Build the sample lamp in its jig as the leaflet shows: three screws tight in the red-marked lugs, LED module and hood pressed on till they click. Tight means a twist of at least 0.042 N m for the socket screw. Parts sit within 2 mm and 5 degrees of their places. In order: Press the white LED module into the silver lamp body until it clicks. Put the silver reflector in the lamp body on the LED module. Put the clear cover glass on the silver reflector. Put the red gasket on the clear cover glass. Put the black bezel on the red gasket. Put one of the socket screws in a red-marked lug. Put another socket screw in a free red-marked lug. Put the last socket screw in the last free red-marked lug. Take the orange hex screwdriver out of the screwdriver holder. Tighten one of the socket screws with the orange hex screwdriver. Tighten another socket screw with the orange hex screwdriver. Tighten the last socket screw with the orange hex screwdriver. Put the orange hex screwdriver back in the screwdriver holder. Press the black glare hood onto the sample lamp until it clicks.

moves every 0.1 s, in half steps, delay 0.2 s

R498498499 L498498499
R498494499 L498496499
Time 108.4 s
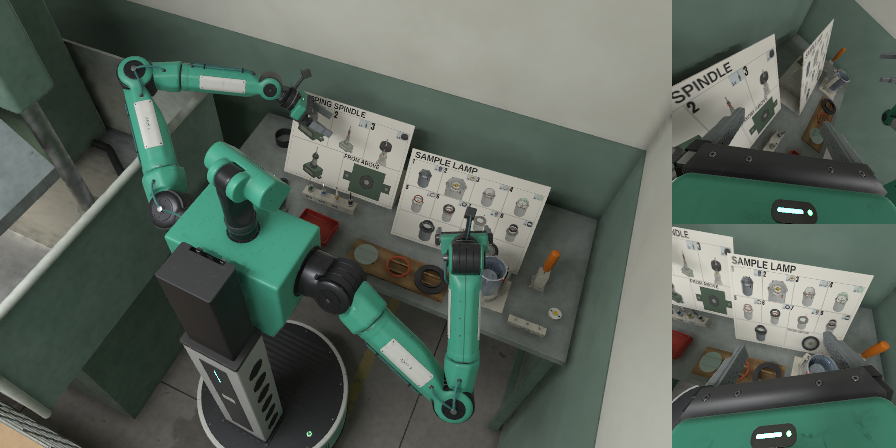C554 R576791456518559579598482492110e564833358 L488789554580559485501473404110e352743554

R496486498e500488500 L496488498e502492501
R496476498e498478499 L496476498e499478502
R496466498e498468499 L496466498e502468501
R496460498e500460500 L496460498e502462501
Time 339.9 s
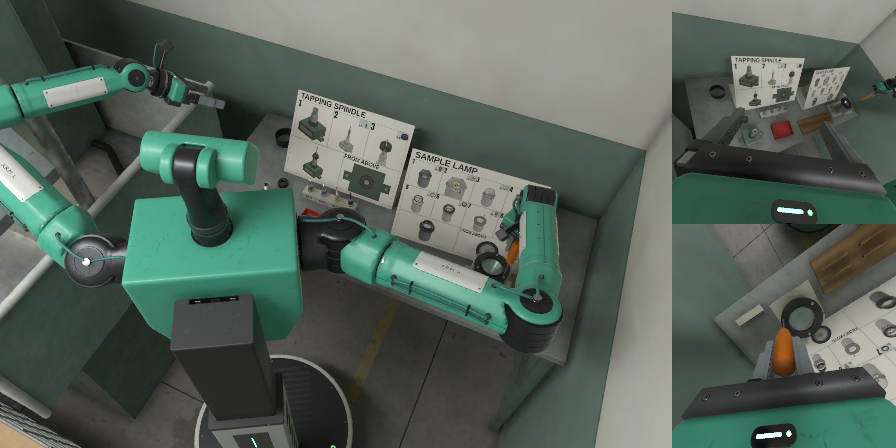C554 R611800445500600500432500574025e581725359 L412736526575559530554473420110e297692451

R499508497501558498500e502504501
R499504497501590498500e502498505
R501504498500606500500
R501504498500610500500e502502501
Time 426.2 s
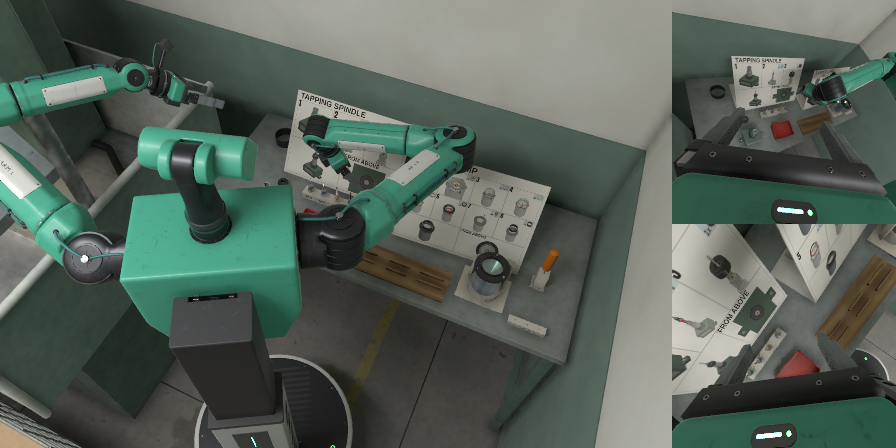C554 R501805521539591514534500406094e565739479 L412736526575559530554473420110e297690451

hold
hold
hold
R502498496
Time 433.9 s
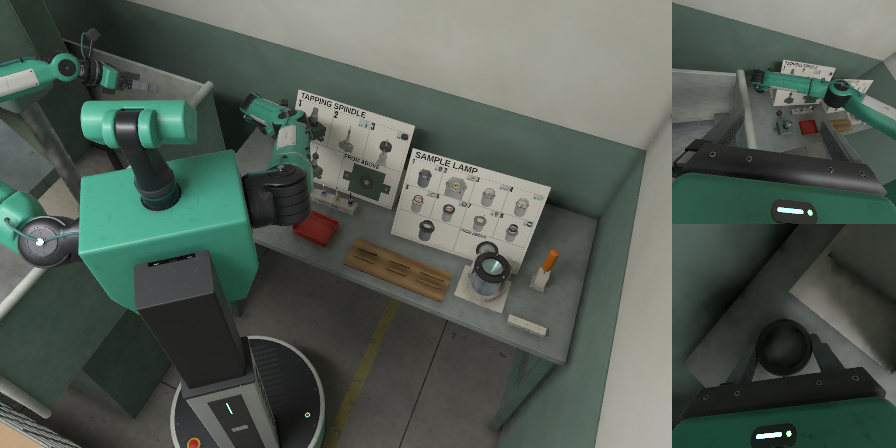C554 R443863613542589518540499408073e461771530 L365736541569559542565473429110e263690449

hold
R498470495
R496440494
R497418490
R496412479
R494400467
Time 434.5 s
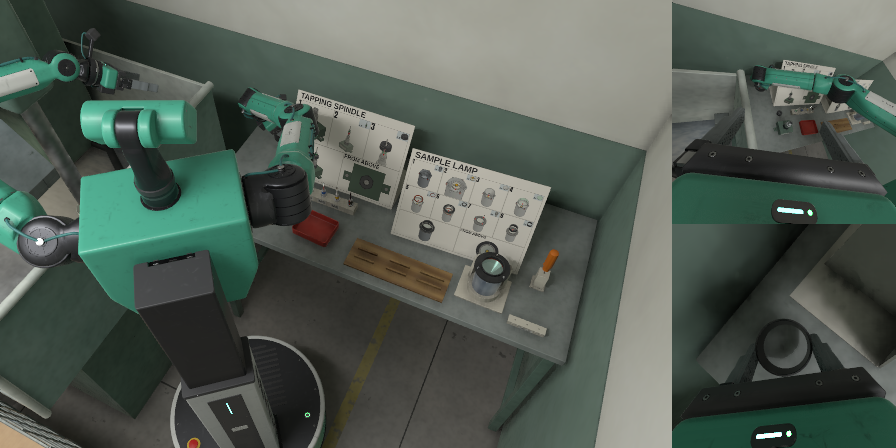C554 R442855613542589518540500409073e465767532 L365736541569559542565473429110e263690449

R494394456500502500500e557436508
R496394442
R499404428
R503424413
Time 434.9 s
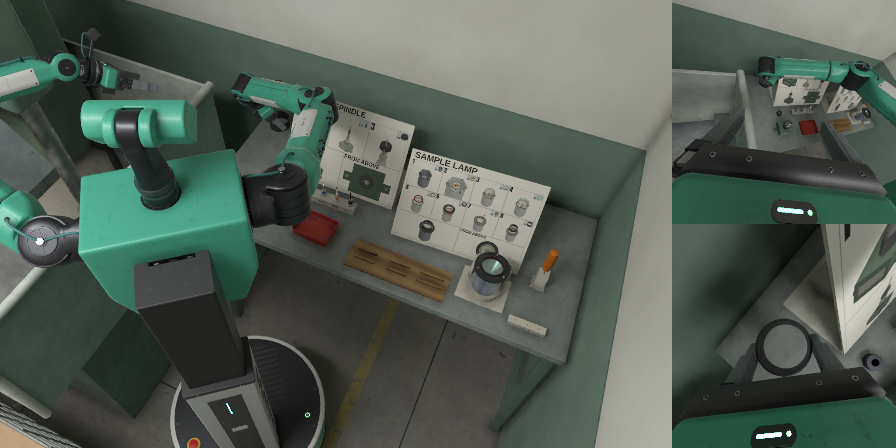C554 R440833606542589519541501409073e480755534 L365736541569559542565473429110e263690449

R510442398
R520460389
R530476385497502501500
R546484389e573492470
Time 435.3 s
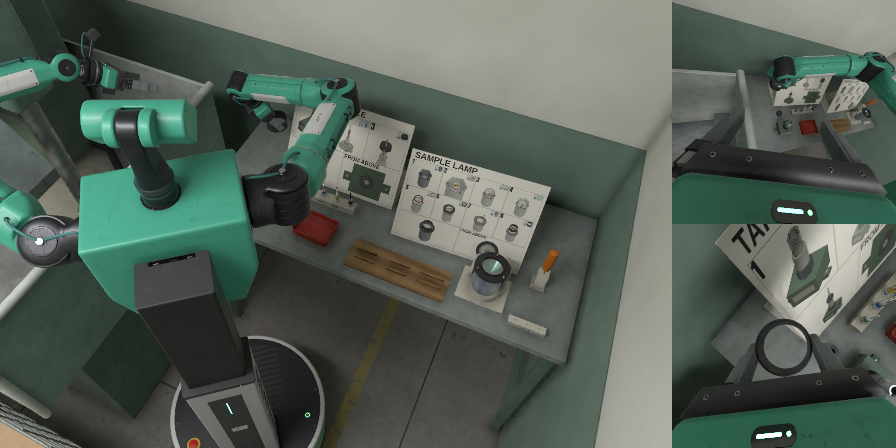C554 R441817587542589519541501409073e495745532 L365736541570559542565473429110e263690449

R560490395e578492463
R576494406498504499500e580490457
R586498412498506499500
R591500416
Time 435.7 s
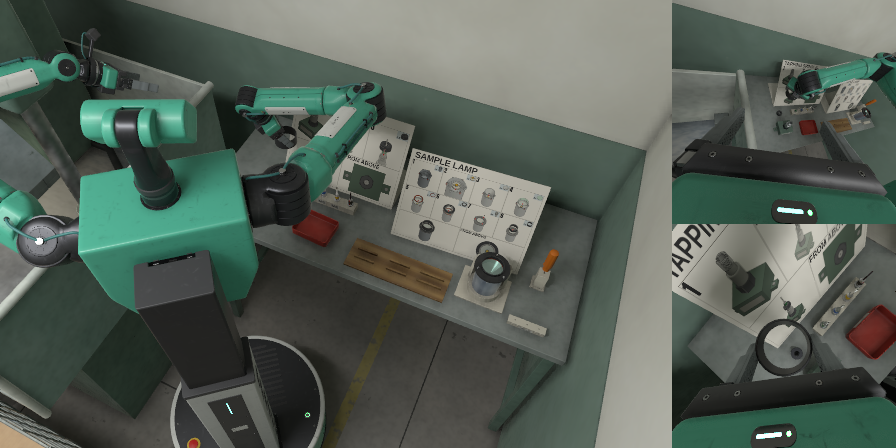C554 R452814564541589519540501409073e513743525 L365736541570559542565473429110e263690449

R594502418497504501500
R595502420497504501500
R595500420498504499500
R594500420500504500500
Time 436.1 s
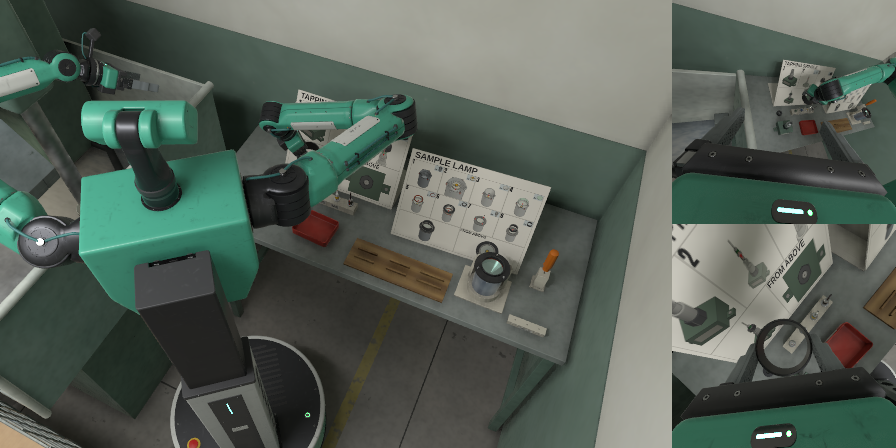C554 R472814546542589517537500407073e532742511 L365736541569559542565473429110e263690449

R593500421500504500500
R592500423498504499500
R590500423498504499500
R591500421500504500500
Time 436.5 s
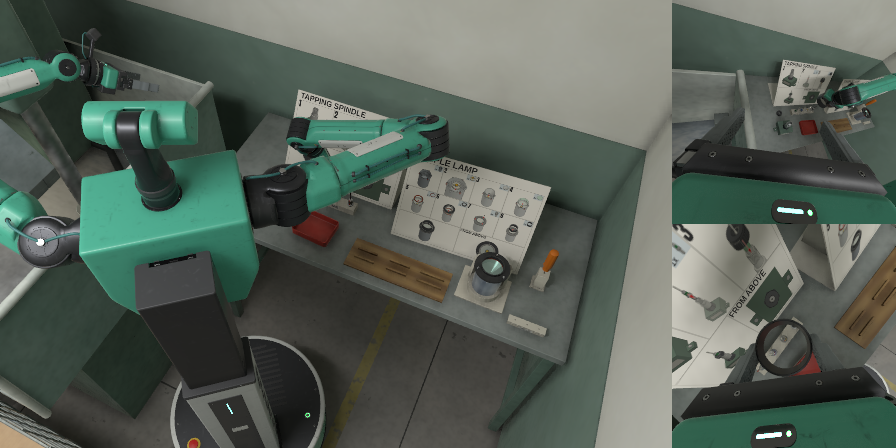C554 R493815530542589516535500406073e550739489 L365736541569559542565473429110e263690449

R591500421500504500500
R591500421498504499500
R590500423500504500500e520468361
R592502423500504500500
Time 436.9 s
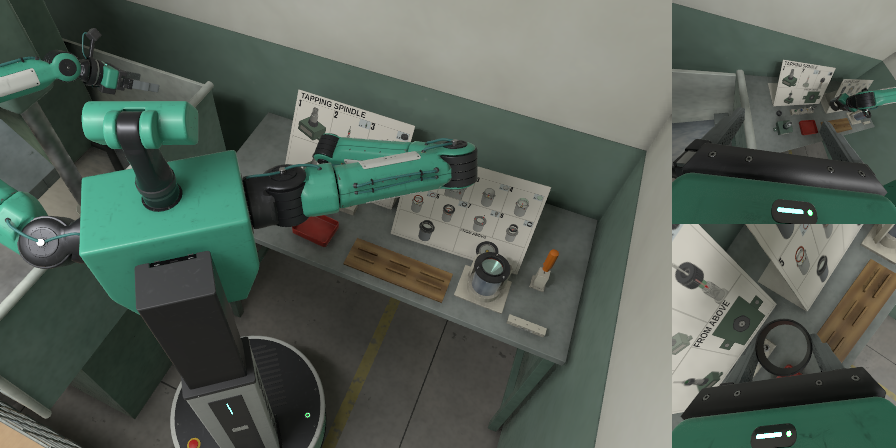C554 R513815513543589515532500405073e562733461 L365736541569559542565473429110e263690449

R592502423500504500500
R592504423
R591504425500502500500e477454378
R593506426e469458386
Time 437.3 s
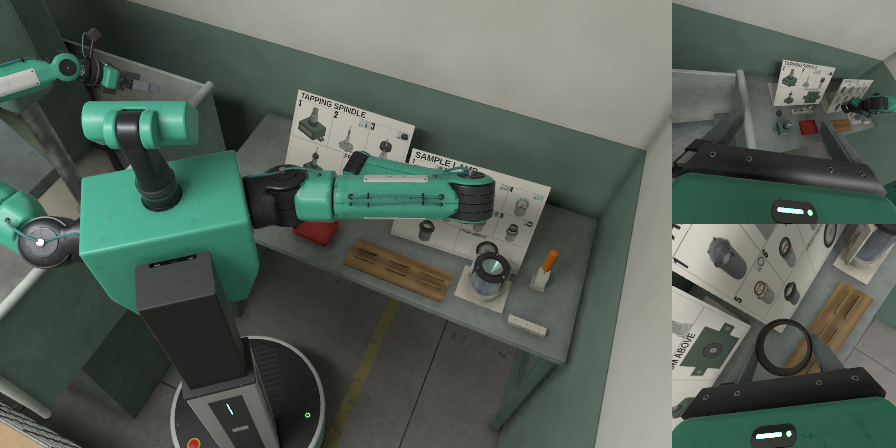C554 R534816496543589513530500405073e564724430 L365736541569559542565473429110e263690449

R595508427500502500500e465460401
R597508427
R594510429
R594510430
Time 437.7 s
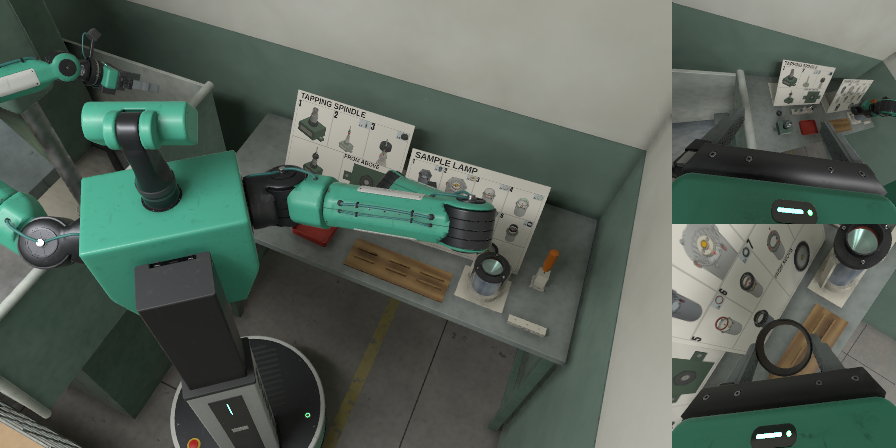C554 R555817480543589513529500404073e557715405 L365736541569559542565473429110e263691450

R596510429498500499500
R594510430
R588510433
R572508445
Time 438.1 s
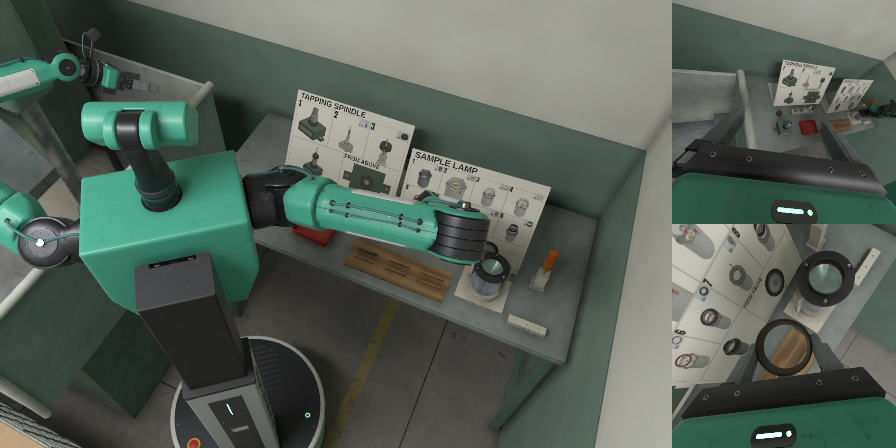C554 R577820466543589513529500404073e550707393 L365736541569559542565473429110e263691450

R553506461500500500500
R525502480
R506498492
hold
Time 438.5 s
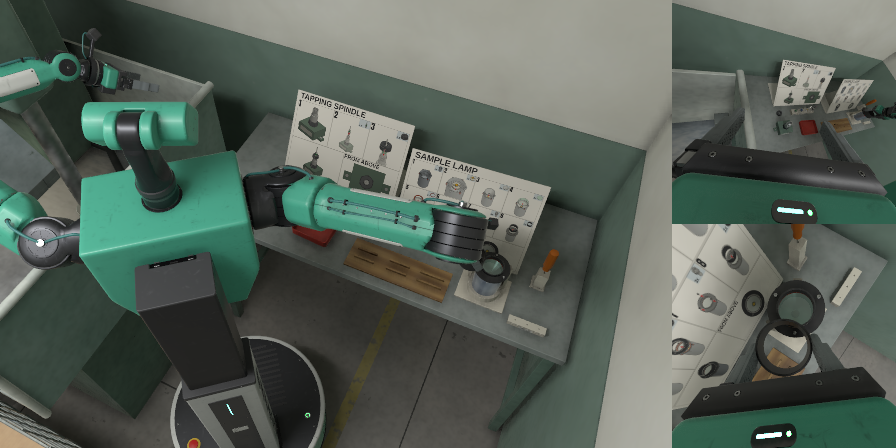C554 R591822456543589513529500404073e548703391 L365736541569559542565473429110e263691450

hold
hold
hold
hold
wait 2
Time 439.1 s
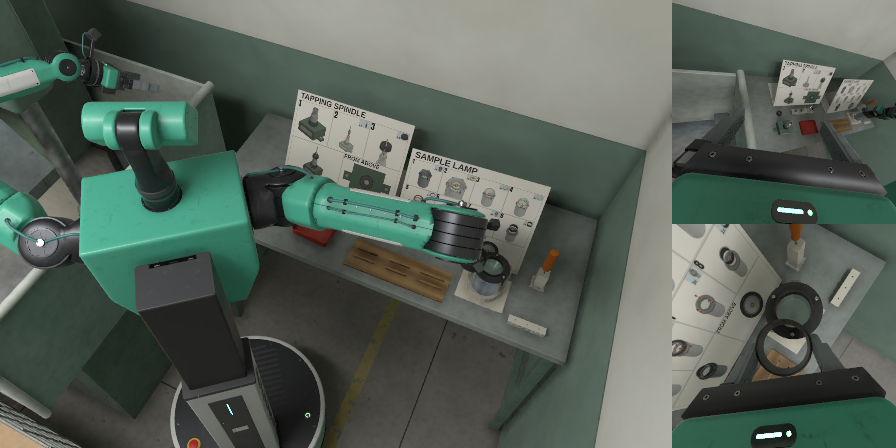C554 R591822455543589513529500404073e548702391 L365736541569559542565473429110e263691450

R496498498
hold
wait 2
R517498496
R537498494501500498500
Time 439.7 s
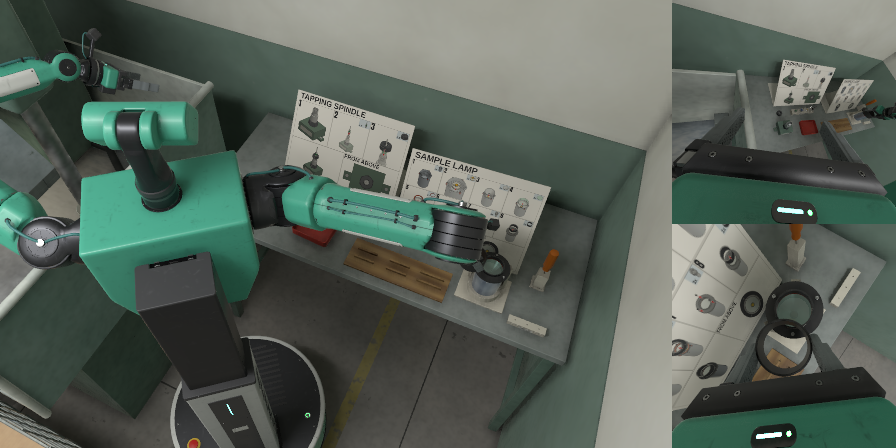C554 R591822455543589513529500404073e548703391 L365736541569559542565473429110e263691450

R548498494
R549498492501500498500
R546498493502500496500
R540500493
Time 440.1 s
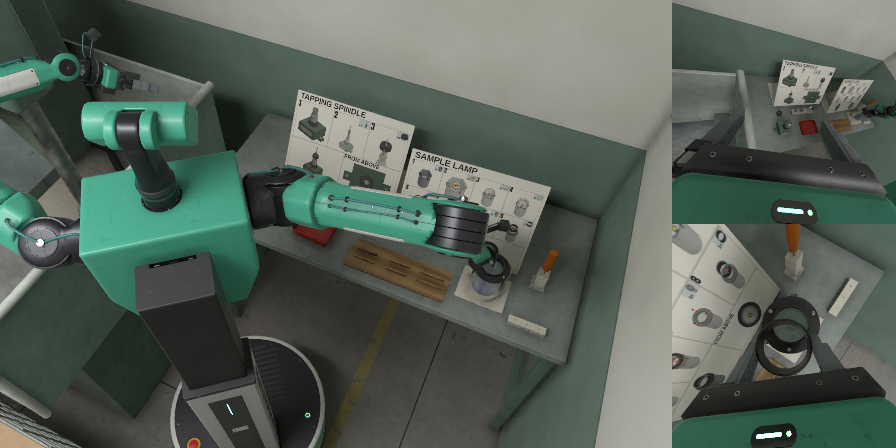C554 R599822455544589513529500404073e549702393 L365736541569559542565473429110e263691450

R524506495
R510512497
R503510499
hold
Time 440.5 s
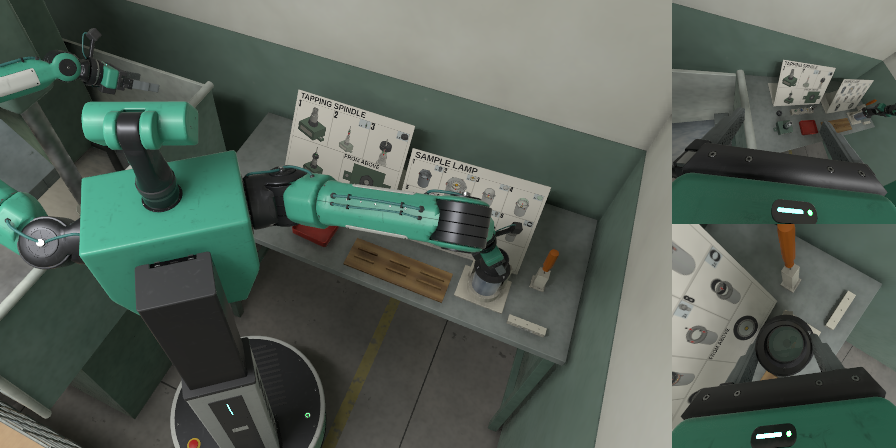C554 R606823454545588514529500404073e550702396 L365736541569559542565473429110e263691450

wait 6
R499498497
R501500498
R499504497
R498506499
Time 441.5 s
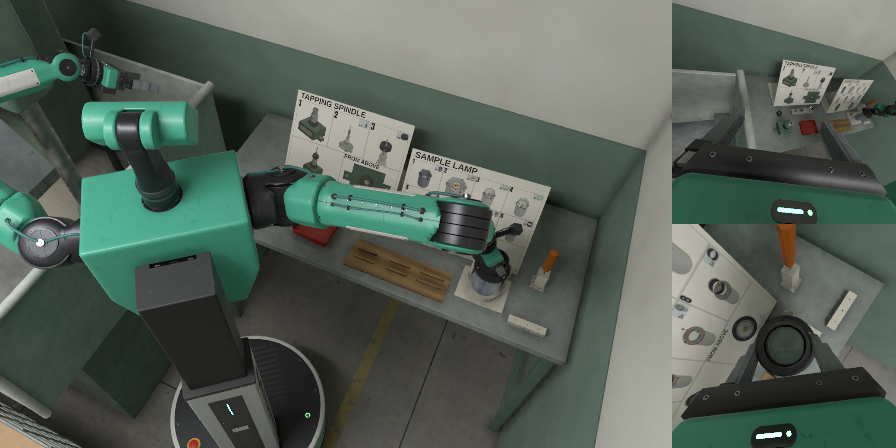C554 R607824454545588514529500404073e551704396 L365736541569559542565473429110e263691450

R498506499
R499506497
R499506497
R499506497
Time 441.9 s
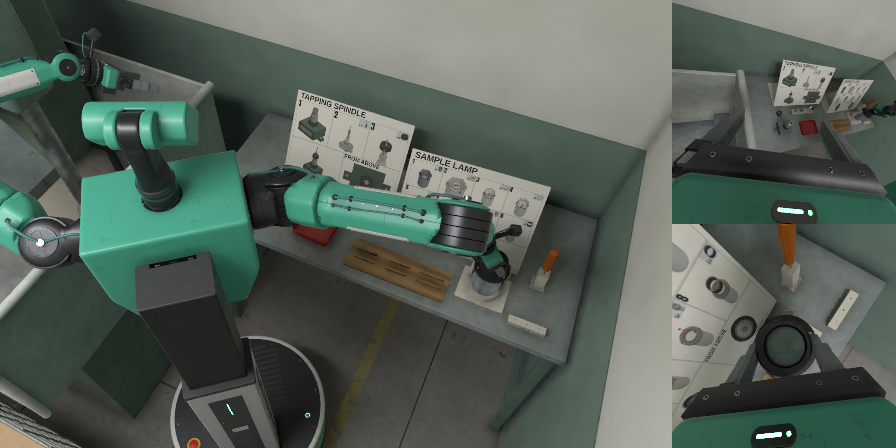C554 R607826454545588514529500404073e552705397 L365736541569559542565473429110e263691450

R497504497
R497506497
R499508497
R499498497500500500500
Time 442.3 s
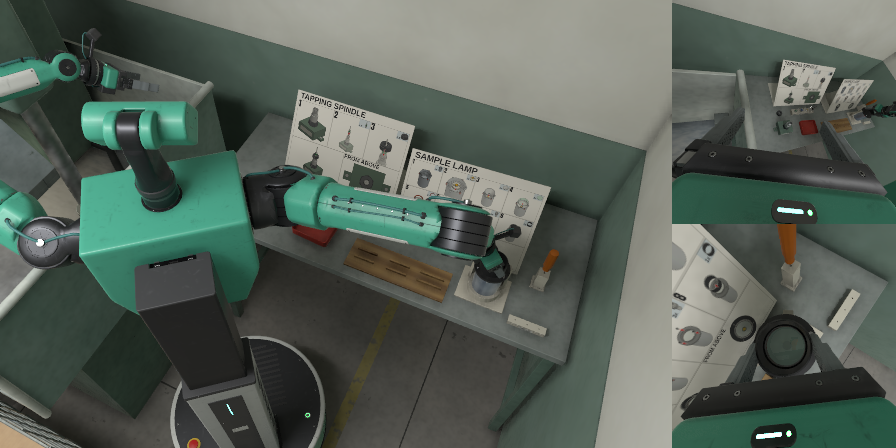C554 R607827454546588514529501404073e552707396 L365736541569559542565473429110e263691450

hold
hold
hold
hold
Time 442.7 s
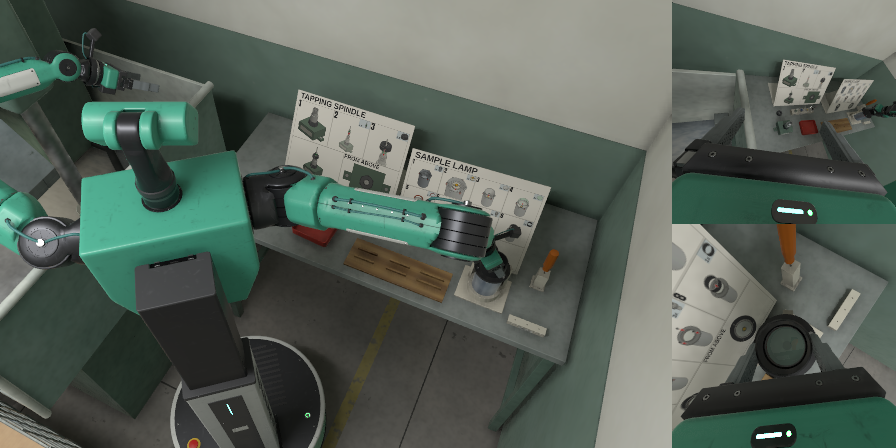C554 R607827454546588514529501404073e551707395 L365736541569559542565473429110e263691450

hold
R498496499498500499500
hold
hold
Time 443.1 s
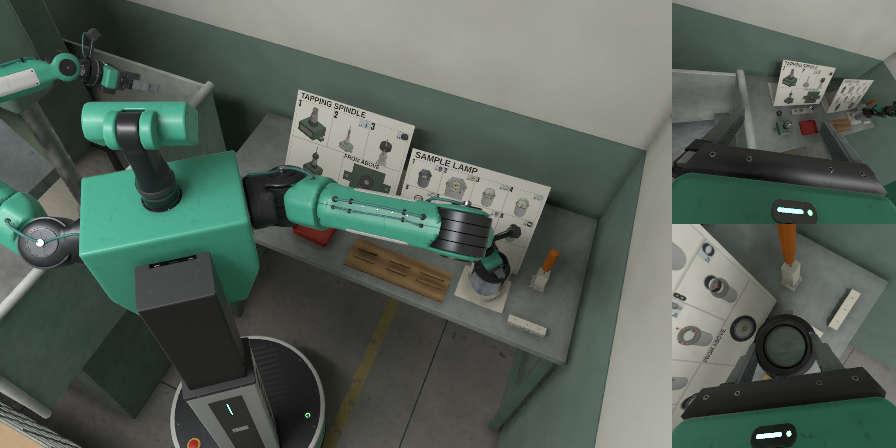C554 R607827454546588514529501404073e552708395 L365736541569559542565473429110e263691450

R499496497
hold
hold
R499496497500500500517
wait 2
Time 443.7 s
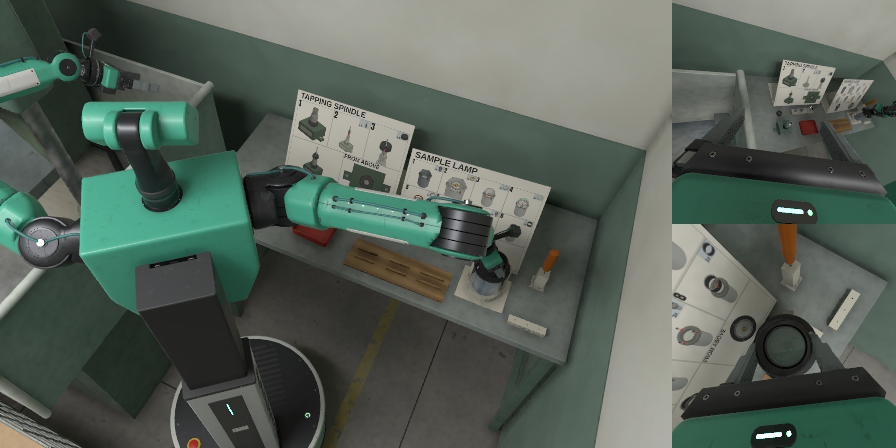C554 R607827454546588514529500404073e552707396 L365736541569559542565473429110e263691450

hold
hold
hold
R499484497
R499462497
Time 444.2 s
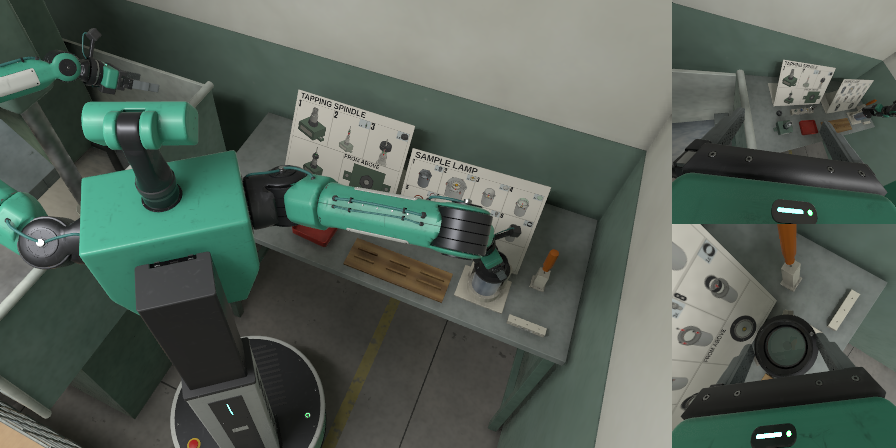C554 R607827454546588514529500404090e552707396 L365736541569559542565473429110e263691450

R495442496
R493432495499500502500
R488420493498500506500
R484408491496500509500
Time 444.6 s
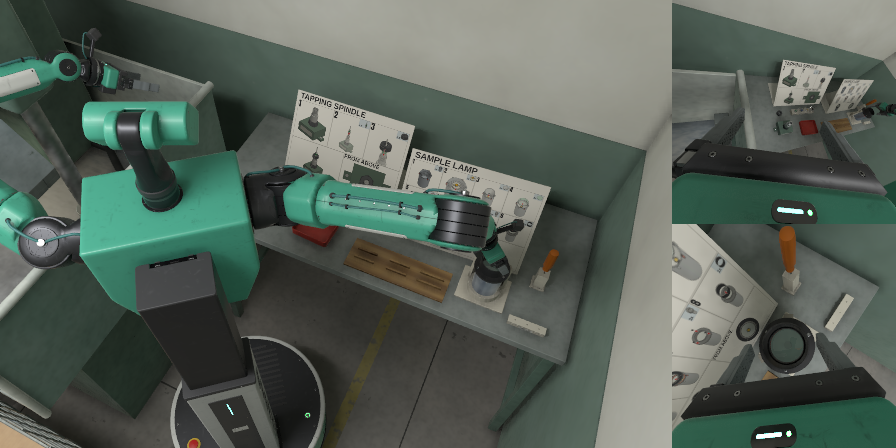C554 R606818454546588514529500404090e550701396 L365736541569559542565473429110e263691450

R466416493498500510500
R442442493498500510500
R435470490498500510500
R442488489
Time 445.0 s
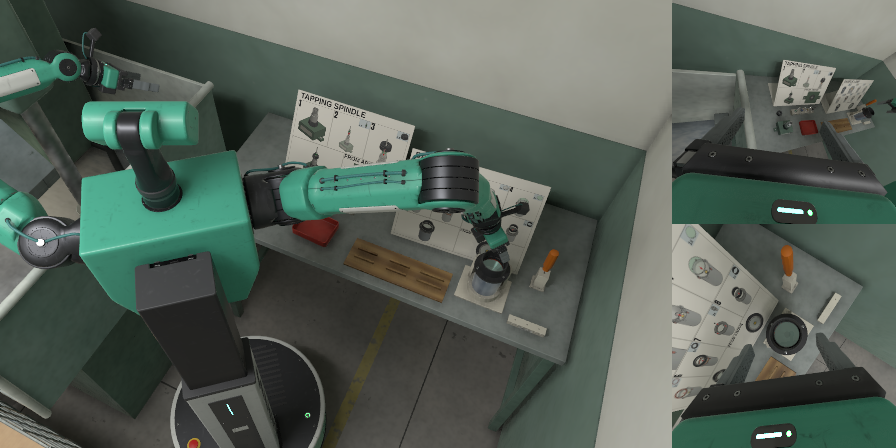C554 R601800454540591512529500404090e542680403 L365736541569559542565473429110e263690450

R460498492500500504500
hold
hold
hold
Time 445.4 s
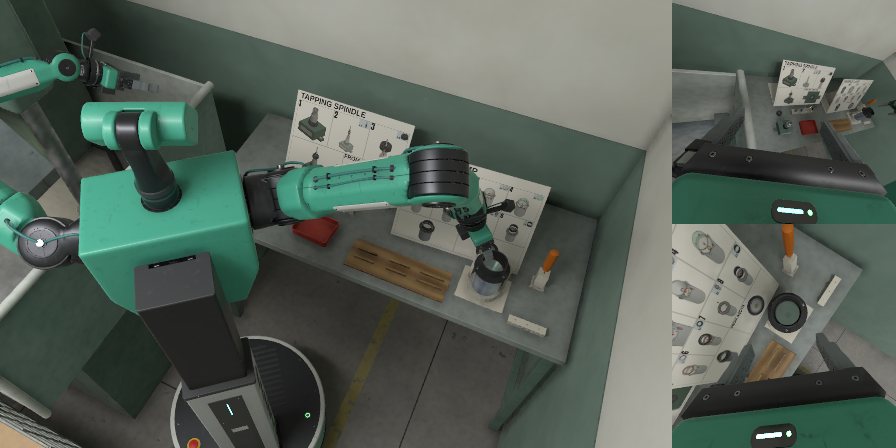C554 R590798452536593511529500404090e537674401 L365736540569559542565473429110e263690450

hold
hold
hold
R498498495
hold
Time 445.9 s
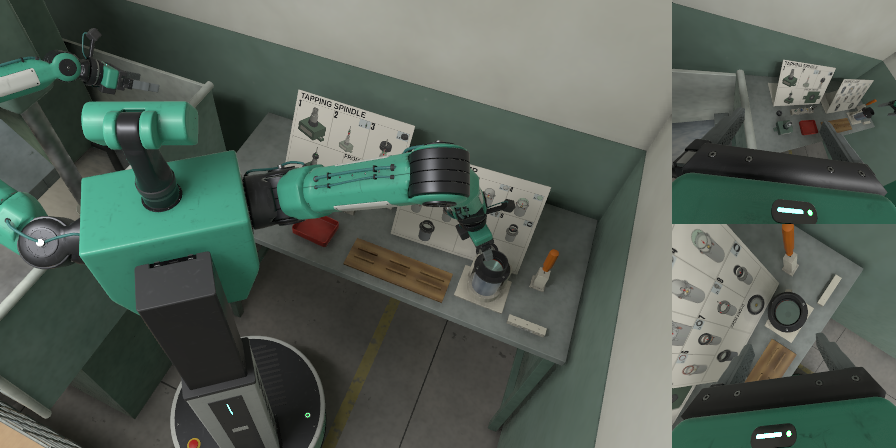C554 R590798452536593511529500404090e537674401 L365736541569559542565473429110e263690450

hold
R499498497
hold
hold
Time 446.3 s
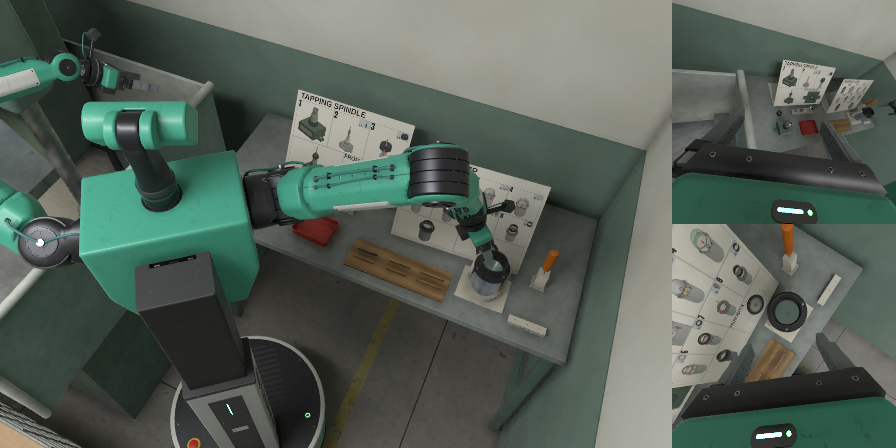C554 R590798452536593511529500404090e537674401 L365736541569559542565473429110e263690450

hold
hold
hold
hold
